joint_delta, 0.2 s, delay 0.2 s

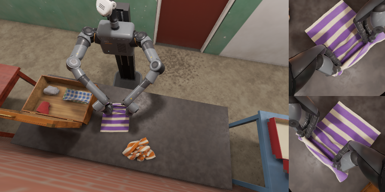R joints 87 30 -101 70 117 -62 40, 557 -17 808, -72 5 -69, 68 22 -70, 0, tips 16 38 123, 24 51 125, 6 51 125, -13 47 121. L joints 85 49 -103 82 118 -58 34, 552 135 808, -70 -16 -69, -71 19 68, 0, tips 15 -37 124, 24 -51 125, 6 -52 126, -13 -47 121. Torso joints 616. Base. Camera 930 286 1999, -39 -1 -92, -9 100 3

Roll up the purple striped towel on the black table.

R478445525382509455446500t507540477i498475487m500485491r500500500 L484456518409518463454500t508458477i498523487m500515492r499499500 T502 B500500500
